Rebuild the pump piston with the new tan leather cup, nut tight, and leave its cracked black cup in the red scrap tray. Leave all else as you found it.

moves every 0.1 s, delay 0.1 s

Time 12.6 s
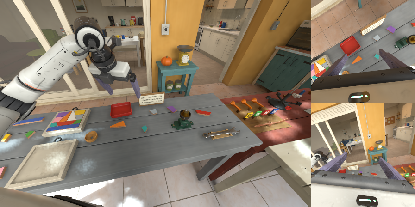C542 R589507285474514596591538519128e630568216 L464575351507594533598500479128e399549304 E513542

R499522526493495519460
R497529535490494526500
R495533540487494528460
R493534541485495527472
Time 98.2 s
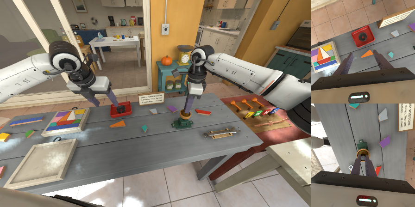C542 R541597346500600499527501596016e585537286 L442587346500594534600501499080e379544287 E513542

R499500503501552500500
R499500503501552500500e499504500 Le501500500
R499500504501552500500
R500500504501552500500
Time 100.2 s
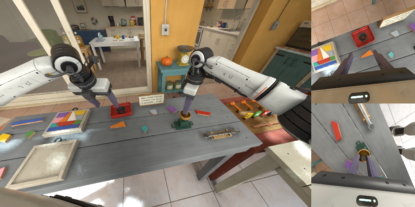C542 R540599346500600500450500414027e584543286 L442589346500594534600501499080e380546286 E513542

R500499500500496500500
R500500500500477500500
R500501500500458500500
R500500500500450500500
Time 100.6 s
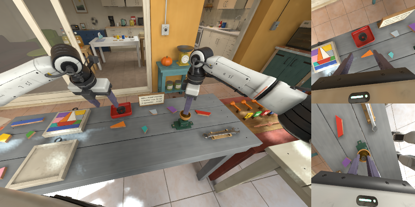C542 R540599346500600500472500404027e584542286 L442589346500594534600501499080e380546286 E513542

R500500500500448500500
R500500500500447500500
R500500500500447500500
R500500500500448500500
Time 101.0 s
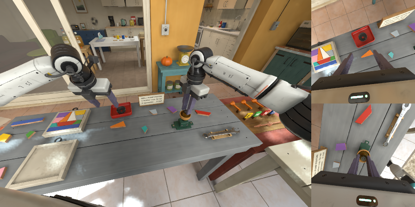C542 R540599346500600500550500413027e584541286 L442589346500594534600501499080e380546286 E513542

R500500500500448500500
R500500501501448500500
R500500501500448501500
R500500500500448500500
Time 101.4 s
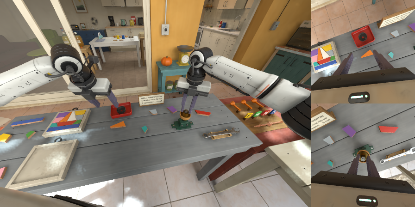C542 R540599346501600500594500466027e584540286 L442589346500594534600501499080e380546286 E513542

R500500499500448500500
R500500499500448500500
R500500500500448500500
R500500500500447500500
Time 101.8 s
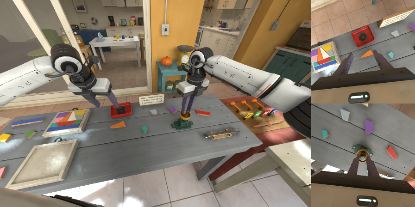C542 R540599346500600500585500553027e585540286 L442589346500594534600501499080e380546286 E513542

R500500500500447500500
R500500501500448500500
R500500501500448500500
R499500500500448500500
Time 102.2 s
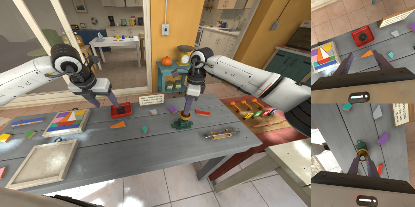C542 R540599347500600500521500598027e585539286 L442589346500594534600501499080e380546286 E513542

R500499499500448500500
R500499500499448500500
R500500500499448500500
R500501500500448500500
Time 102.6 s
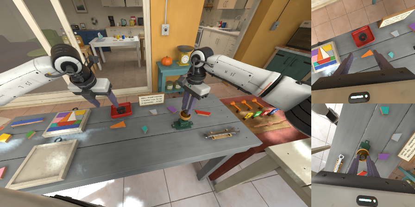C542 R540599346500600500444500583027e584538286 L442589346500594534600501499080e380546286 E513542

R501500500500448500500
R500500500500447500500
R499500500500451500500
R500500500500470500500
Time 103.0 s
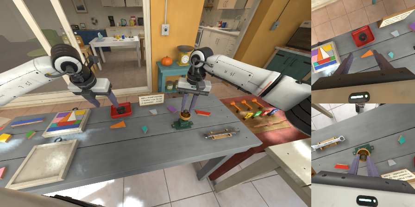C542 R540599346500600500401500517027e584538286 L442589346500594534600501499080e380546286 E513542

R500500500500490500500
hold
R500500500500500500485
hold
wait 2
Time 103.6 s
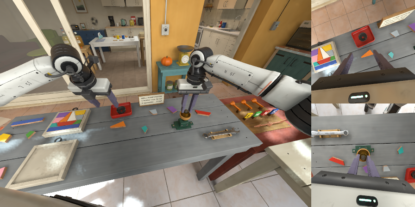C542 R540599346500600500400500499027e584538286 L442589346500594534600501499080e380546286 E513542

hold
hold
hold
R501500500500501500495
hold
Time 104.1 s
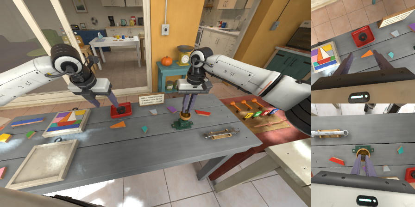C542 R540599346500600500400500499016e584538286 L442589346500594534600501499080e380546286 E513542

hold
R501500500500522500500e500505501
R501500500500544500500 Le498496499
R500500500500551500500
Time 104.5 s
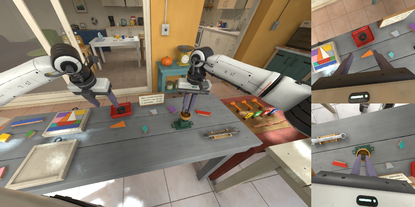C542 R540598346500600500403500524016e584538286 L442588346500594534600501499080e380546286 E513542

R500500500500552500500
R499500500500552500500
R499500500500552500500
R499500501500552500500
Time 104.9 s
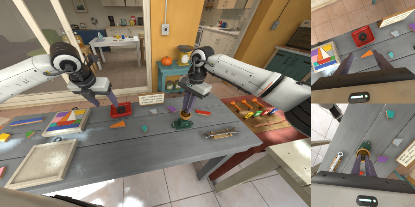C542 R541598346500600500441500581016e585539286 L441588346500594534600501500080e379544286 E513542

R499500501500552500500
R498500502500553500500
R498500502500553500500
R498500503501552500500
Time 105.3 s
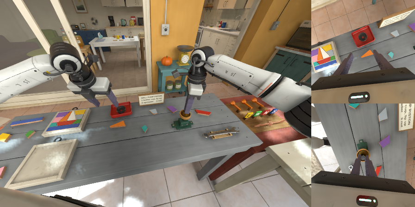C542 R541598346500600499528501596016e585539286 L442587346500594534600501499080e379544286 E513542

R498500503501552500500
R499500504501552500500
R499500504501552500500
R499500504501553499500
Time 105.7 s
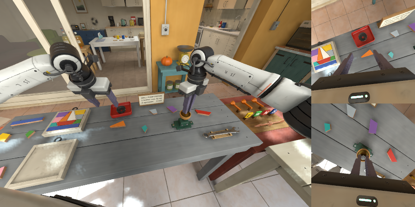C542 R540598346500600499588501547016e584540286 L442588346500594534600501499080e379544287 E513542

R500500505502553499500
R500500505502552499500
R501500505502552499500
R501500505502553499500
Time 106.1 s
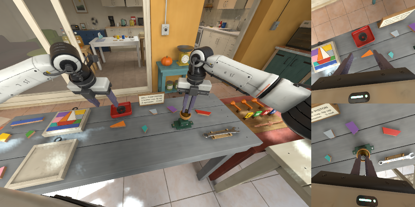C542 R540598346500600499595500469016e584540286 L442588346500594534600501499080e379544287 E513542

R502500505501553499500
R502500504501552499500
R502500504501552499500
R503500504501553499500
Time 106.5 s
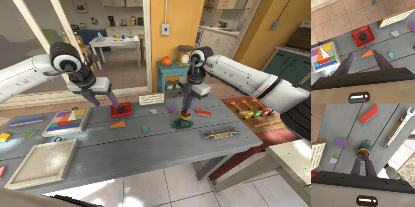C542 R540598346499600499544499410016e584541286 L442588346500594534600501499080e379544286 E513542

R503500503501553498500
R503500503501553498500
R503500502500549499511
R503500502500530499500
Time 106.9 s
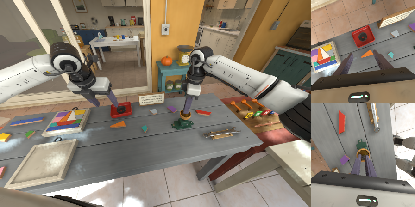C542 R540598346500600500475499403016e584542286 L442588346500594534600501499080e379544286 E513542

hold
hold
hold
hold
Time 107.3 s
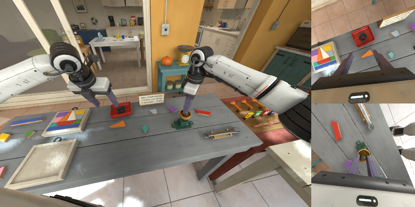C542 R540598346500600499450500413027e583542286 L442588346500594534600501499080e379544286 E513542

R499500500500496500500
R500500500500478500500
R500500500500458500500
R500500500500449500500
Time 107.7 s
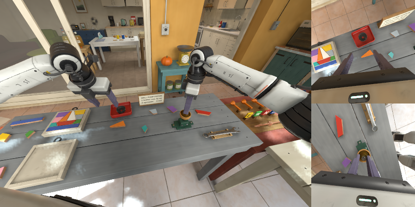C542 R540598346500600500472500404027e583541286 L442588346500594534600501499080e379544286 E513542

R500500500500448500500
R500500500500448500500
R500500500500448500500
R500500500500448500500
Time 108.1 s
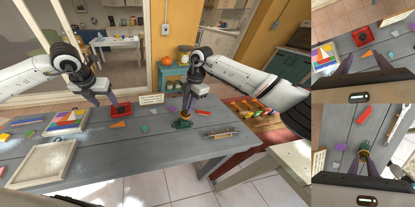C542 R540598346501600500541499409027e584540286 L442588346500594534600501499080e379544286 E513542

R500500500500448501500
R500500500500448501500
R500500500500448500500
R500500500500447500500
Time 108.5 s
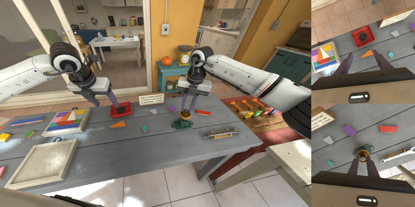C542 R540598346500600500597500475027e584540286 L442588346500594534600501499080e379544286 E513542

R500500500500447500500
R500500500500448500500
R500500500500448500500
R500500500500448500500
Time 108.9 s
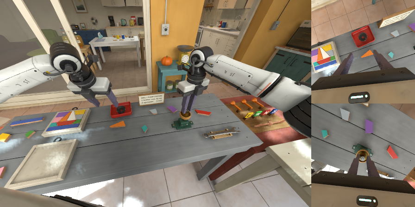C542 R540598346500600500585500553027e584539286 L442588346500594534600501499080e379544286 E513542

R500500500500448500500
R500500500500448501500
R500500500500448501500
R500500500500448500500
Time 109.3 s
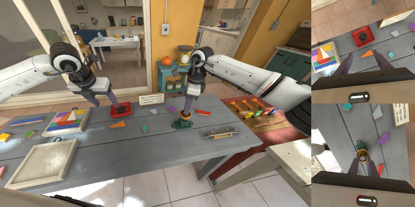C542 R541598346499600500521500598027e585539286 L442588346500594534600501499080e379544286 E513542

R499500500500448500500
R499500500500447500500
R500500500500447500500
R500500500500448500500
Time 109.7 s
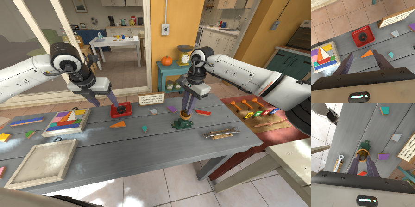C542 R540598346499600500452500588027e585538286 L442588346500594534600501499080e379544286 E513542

R500500500500448500500
R500500500500448500500
R500500500500452500500
R500500500500470500500
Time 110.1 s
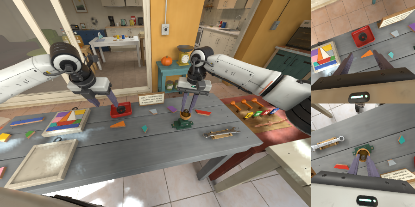C542 R540598346499600500404500526027e584538286 L442588346500594534600501499080e379544286 E513542

hold
hold
R500500500500500499473
hold
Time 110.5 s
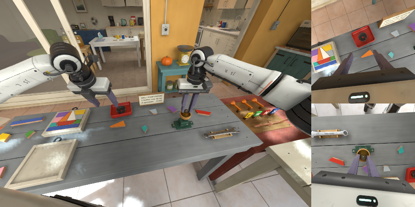C542 R540598346500600500400500500027e584537286 L442588346500594534600501499080e379544286 E513542

R500500500500500500500
hold
hold
hold
R501500500500522500500
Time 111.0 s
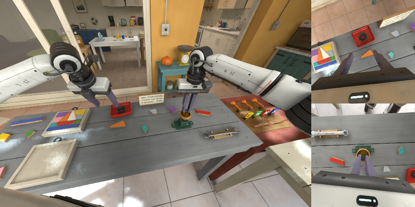C542 R540598346500600500400500500016e584537286 L442588346500594534600501499080e379544286 E513542

R501500500500545500500
R500500500500552500500
R500500500500552500500
R499500500500552500500
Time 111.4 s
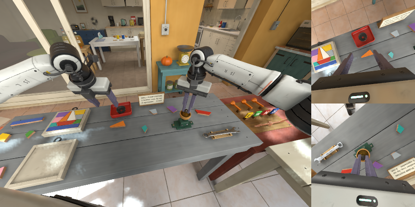C542 R540598346500600499420500560016e584538286 L442588346500594534600501499080e379544286 E513542

R499500500500551500500
R499500501501551500500
R499500501501552500500
R498500502500552500500
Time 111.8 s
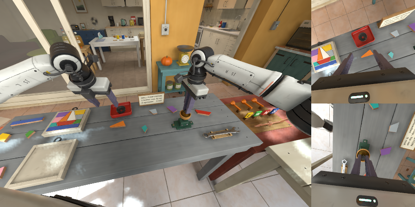C542 R541598346500600500486500599016e585538286 L442588346500594534600501499080e379544286 E513542

R498500502500552500500e498504501
R498500503501552500500
R499500503500552500500
R499500504500553500500
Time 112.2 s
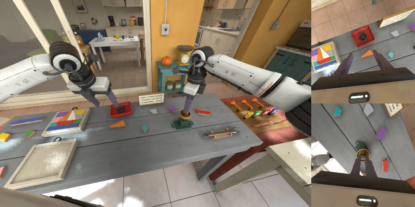C542 R541598346500600500561500579016e585539286 L441587346500594534600501499080e379544287 E513542

R499500504501553500500
R499500504501552500500
R500500504501552500500
R500500505501553500500
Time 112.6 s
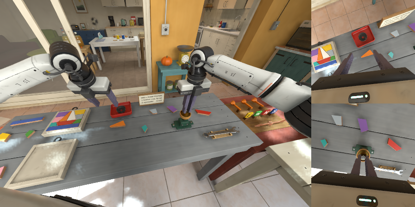C542 R540598346500600500598500521016e585539286 L442587346500594534600501499080e379544287 E513542

R501500505501553500500
R501500505501553500500
R502501504501553499500
R502501504500553499500
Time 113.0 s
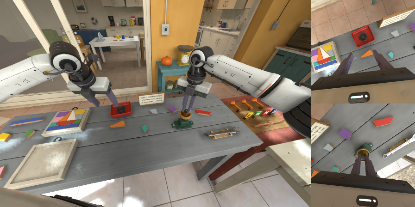C542 R540598346500600500577500436016e585540286 L442587346500594534600501499080e379544287 E513542

R502501504500549500500
R503501504500530500500
hold
R503501503501503499500
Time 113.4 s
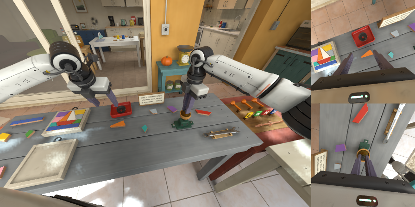C542 R540598346500600500532500405016e584540286 L442587346500594534600501499080e379544287 E513542

hold
hold
R500500500500500500500
hold
hold
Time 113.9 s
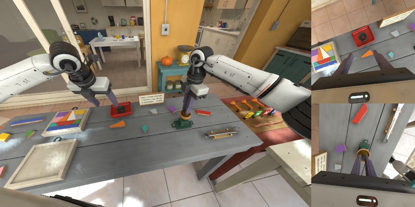C542 R540598346500600500531500405016e584540286 L442587346500594534600501499080e379544286 E513542

hold
R500500500500500500518
hold
hold
hold
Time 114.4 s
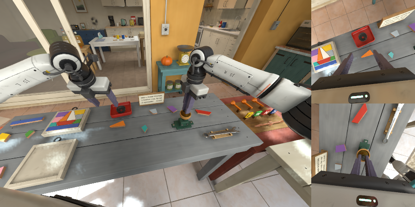C542 R540598346500600500531500405017e584540286 L442587346500594534600501499080e379544286 E513542

hold
hold
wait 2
R502494502500500499500
R504487502501500499512
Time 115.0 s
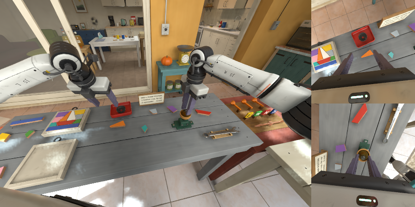C542 R540598346500600500531500405034e584540286 L442587346500594534600501499080e379544286 E513542

R508485499501501498500
R516487495501502496500
R529491490501503494500
R541496485501503492500
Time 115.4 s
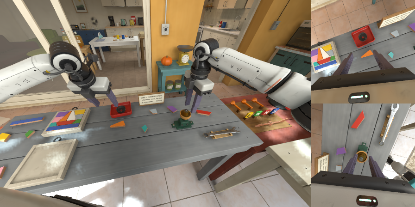C542 R545592345504600501529500404046e586537285 L442587346500594534600501499080e379544286 E513542

R547501482501503492500
R548506482501504492500
R547511482501504492500
R546515483502503492500
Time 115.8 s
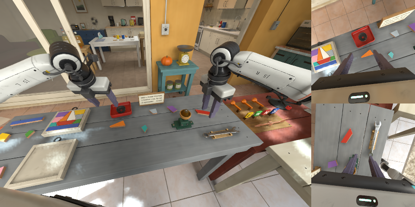C542 R563592338515599503524499403046e600536278 L442587346500594534600501499080e379544286 E513542

R542522484502503492500
R537528486501504492500
R527533490501503492500
R517533495502502493500
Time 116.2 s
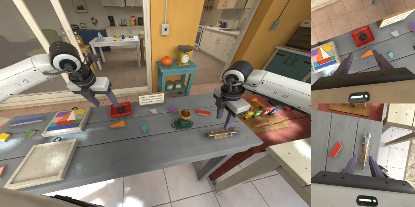C542 R582602331527596505519500402046e611540270 L442587346500594534600501499080e379544286 E513542

R508525498501502496500
R502516499
R500508500
hold
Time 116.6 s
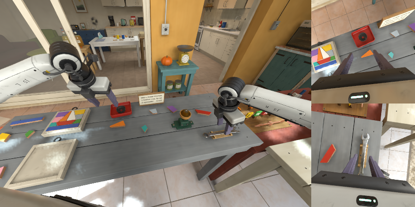C542 R587613329534594505516500401046e612545268 L442587346500594534600501499080e379544286 E513542

hold
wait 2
R497505499500499500490
R496511498
R497517498
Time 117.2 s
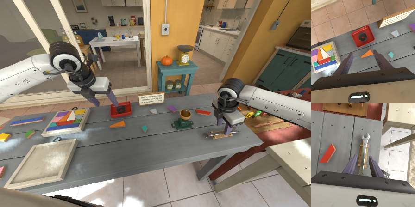C542 R587614329534594506517500401046e612546268 L442587346500594534600501499080e379544286 E513542

R499519499
R500517500
R500513500
R500507500
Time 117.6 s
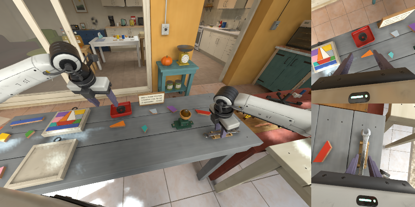C542 R586621329534594506517500401036e612549268 L442587346500594534600501499080e379544286 E513542

R500502500
hold
R500500500501500500464
hold
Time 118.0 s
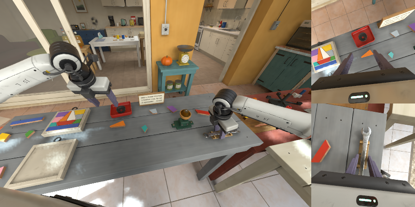C542 R586624329534594506517500401036e612550268 L442587346500594534600501499080e379544286 E513542

hold
hold
hold
hold
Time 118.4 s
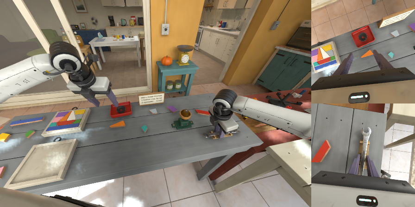C542 R586624329534594506517501401017e612550268 L442587346500594534600501499080e379544286 E513542

hold
hold
R500492500499499500500
R500484500499497500500
R499481501496488502500
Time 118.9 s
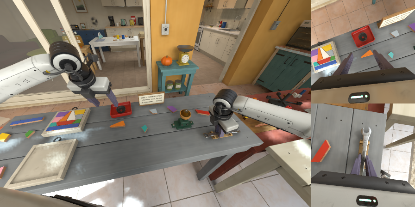C542 R586623329534594506517500402017e612550268 L442587346500594534600501499080e379544286 E513542

R498482500492478504500
R498482501490473505500
R498483501491471505500
R497483503492470505500
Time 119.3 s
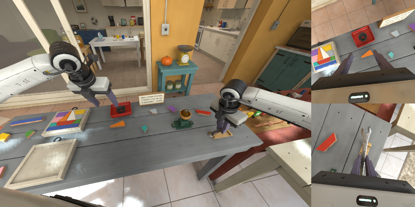C542 R585615329527596505545492411017e614545267 L442587346500594534600501499080e379544286 E513542

R497483503492470506500
R497483504493471506500
R497484504495470506500
R496484505496470506500
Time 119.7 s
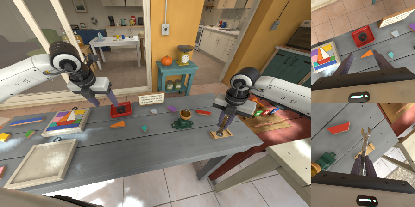C542 R584607330516599503581489442017e615542266 L442587346500594534600501499080e379544286 E513542

R496484507496470506500
R496486508496469506500
R496487508498469506500
R496487509499470506500
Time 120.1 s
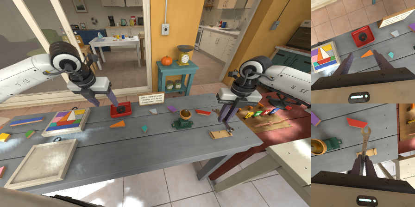C542 R582601333505600501599496486017e615539266 L442587346500594534600501499080e379544286 E513542

R495487510499470506500
R495489511500470507500
R495491512501470507500
R495492512502469507500
